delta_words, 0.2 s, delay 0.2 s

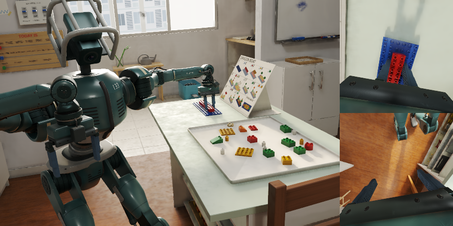R -277 377 775, 0 100 0, 72 0 70, 110. L 190 530 1701, 4 99 -12, -98 1 -21, 32. Base. Camera 558, -2 31 95, 100 7 0

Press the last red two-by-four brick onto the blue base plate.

R right 1 up 1 away 1 tipaway 0 L down 14 tipaway 0 close 31 B500500500
